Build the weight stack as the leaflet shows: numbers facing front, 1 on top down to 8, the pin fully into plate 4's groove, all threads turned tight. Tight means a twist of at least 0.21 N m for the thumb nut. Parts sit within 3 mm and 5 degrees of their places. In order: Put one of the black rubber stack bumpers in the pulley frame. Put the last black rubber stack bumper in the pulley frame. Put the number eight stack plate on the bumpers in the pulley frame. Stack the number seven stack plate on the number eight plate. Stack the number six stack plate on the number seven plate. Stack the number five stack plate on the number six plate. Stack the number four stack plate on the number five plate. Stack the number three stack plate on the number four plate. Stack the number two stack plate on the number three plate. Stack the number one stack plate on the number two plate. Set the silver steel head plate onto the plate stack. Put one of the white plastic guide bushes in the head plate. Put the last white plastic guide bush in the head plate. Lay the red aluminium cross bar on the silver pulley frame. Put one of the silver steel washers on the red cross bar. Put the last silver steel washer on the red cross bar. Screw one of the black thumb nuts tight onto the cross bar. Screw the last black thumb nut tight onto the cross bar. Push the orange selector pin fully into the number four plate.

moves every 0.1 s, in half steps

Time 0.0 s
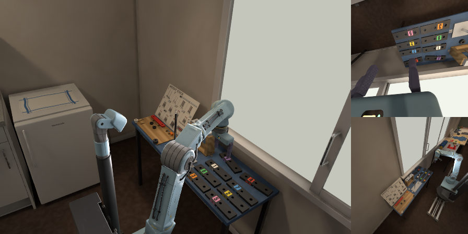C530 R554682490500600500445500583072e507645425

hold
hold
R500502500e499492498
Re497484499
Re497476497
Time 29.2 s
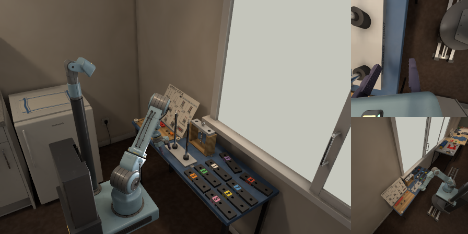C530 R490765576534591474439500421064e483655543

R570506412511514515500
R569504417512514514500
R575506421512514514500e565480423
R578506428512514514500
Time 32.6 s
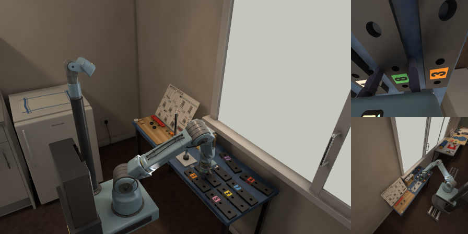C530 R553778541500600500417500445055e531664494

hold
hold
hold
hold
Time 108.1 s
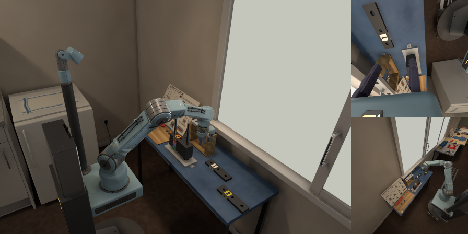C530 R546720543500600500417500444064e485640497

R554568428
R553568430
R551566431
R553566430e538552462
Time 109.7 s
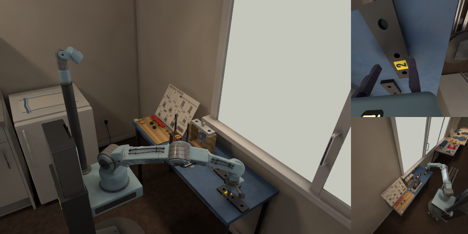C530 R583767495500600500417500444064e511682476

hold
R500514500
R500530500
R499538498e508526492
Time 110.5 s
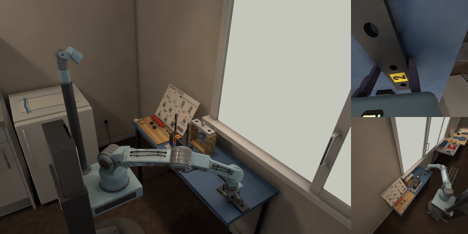C530 R583777495500600500417500444060e513688475

R506506504
hold
R502498499
R502500499500500500460
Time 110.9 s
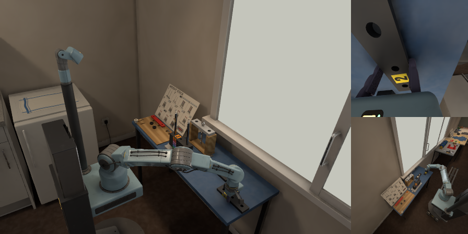C530 R583777495500600500417500444056e514689476

R500500500500500500460
R498500501500500500490
R498500501500500500490
R498500501500500500490
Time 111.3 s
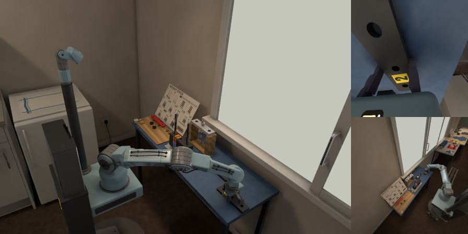C530 R584777495500600500417500444055e514689476

hold
hold
R500500500
hold
hold
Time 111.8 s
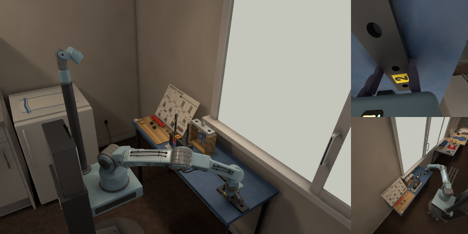C530 R583777495500600500417500444055e514689476

R499478503
R496452510
R485426532
R473412555
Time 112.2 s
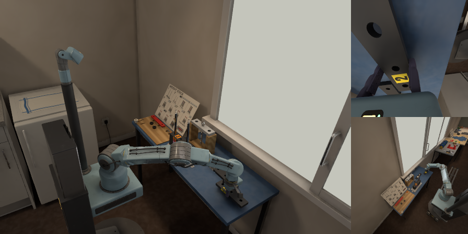C530 R581768500499600500417499444055e512683478

R464416569
R460422575e476436521
R457428579
R457428579501502497500
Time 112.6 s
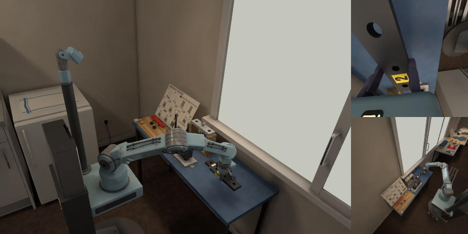C530 R572753516499600500417499444055e507669483

R458428580
R461430577
R459428578
R458428576
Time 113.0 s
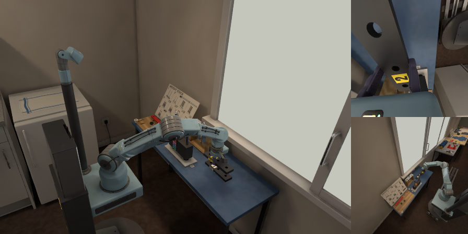C530 R564741530500600499417499444055e501657491

R457428579
R459430578e474464532
R459430578e474468532
R458432576e474466537
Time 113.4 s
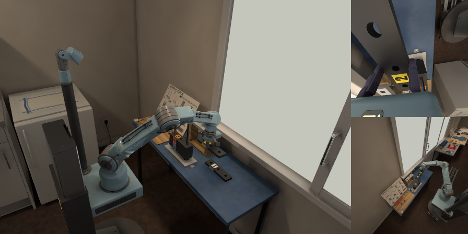C530 R553726549500600500417499444055e495649499

R456432577
R454430578
R454432578
R454432578502502499500
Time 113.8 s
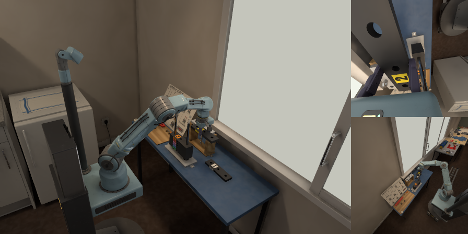C530 R543712566499600500417499445055e489642508

R454432578
R454434576
R454436576501500497500
R456442570
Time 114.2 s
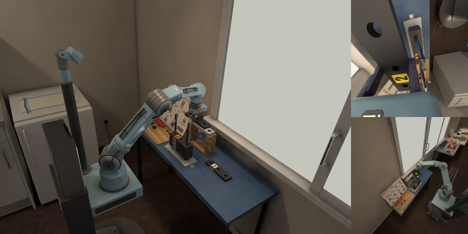C530 R534701581499600500416499445055e484638518

R464452554
R476464536e494498518
R489478520e499502507
Re499500503
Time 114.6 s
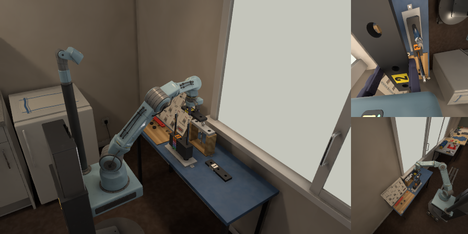C530 R529694589499600500416499445055e482637523

R500494500
hold
R496492500
R477492503
R454494504503500497500
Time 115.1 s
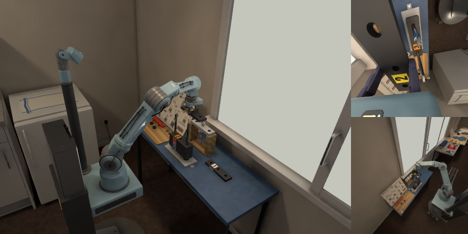C530 R527695590499600500416499445055e481637523

R433494506
R427496507
R440508506
R462522503
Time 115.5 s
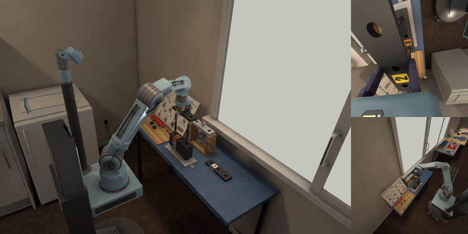C530 R513696591500600500416500445055e473631521

R486532502
R496538502
R500550500
R499562498
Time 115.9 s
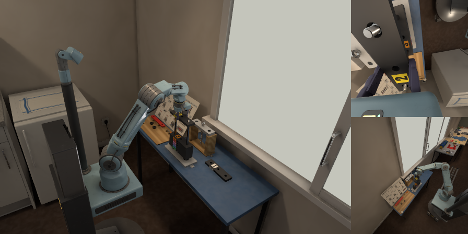C530 R511707591500600500416500445055e476633521

R499576498e536524504
R499590498e544530508
R499596498e543534515
R497592499e538534519
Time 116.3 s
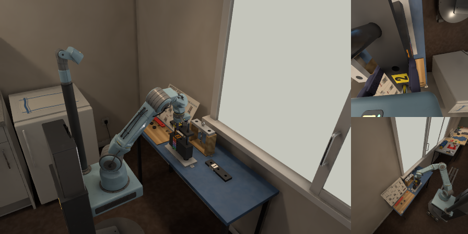C530 R511727591500600500416500445055e485639523

R497578499e532530519
R499556498e524524516
R497538497e516516513
R497528497e510512509
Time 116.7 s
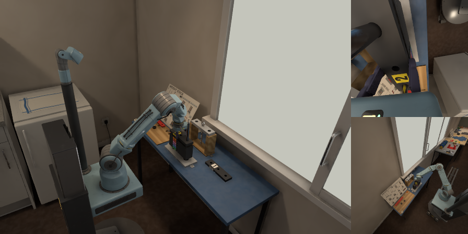C530 R511742591500600501416500445055e491645527

R497514497e505506507
Re500502504
R496496495
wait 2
R493502494500500500510
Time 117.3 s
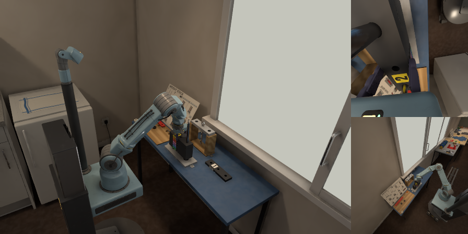C530 R511744592500600501416501445055e492646527

R491502493500500500509
R491500493
R497500497500500500500
hold
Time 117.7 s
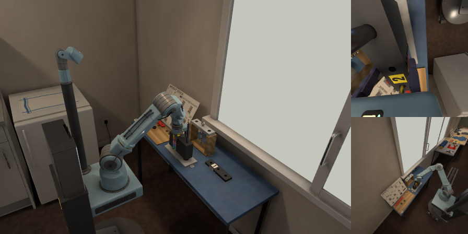C530 R510744591500600501416501445064e491645527

hold
hold
hold
R498478496
R492454490
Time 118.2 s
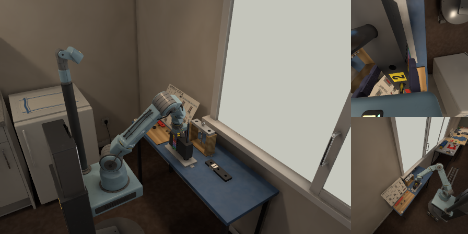C530 R509741590500600501416500445064e491645526

R477438471
R467440451
R470456428
R481482413503500503500
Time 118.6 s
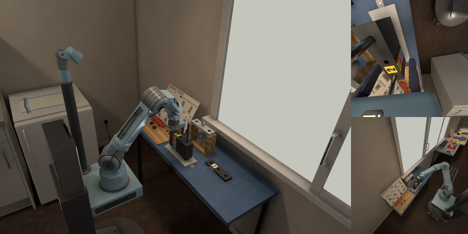C530 R503731578500600501416501445064e480635517

R498514408506500504500
R514536410507500506500
R525546414508500508500
R530548416507500506500
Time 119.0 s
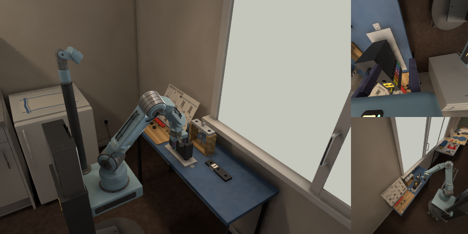C530 R507738558496600507416500445064e478634503

R541554427506500504500
R556558442505500502500
R572558465503502501500
R581556486497502499500
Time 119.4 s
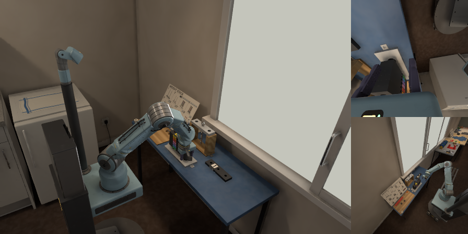C530 R520750548494599510416500446064e488643494

R587552505495500498500
R591548516494500496500e564564523
R594544522494502496500
R595538521494502496500
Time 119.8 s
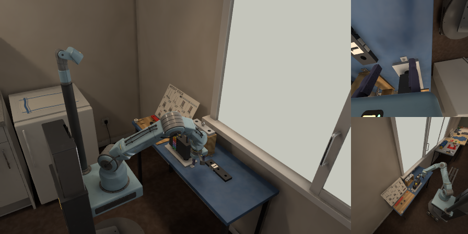C530 R540761551496600505416499446064e502656498

R598530517496500495500
R600526512496500495500
R597518505494500496500
R593512505494500496500
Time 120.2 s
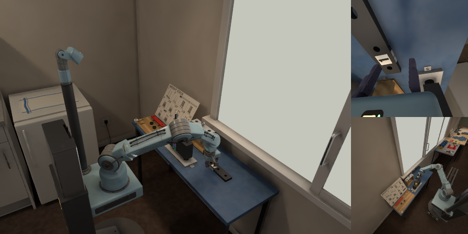C530 R558766553498600502416499446064e511669505

R574506501496498495500
R552502500
R526498500499500498500
R509498501
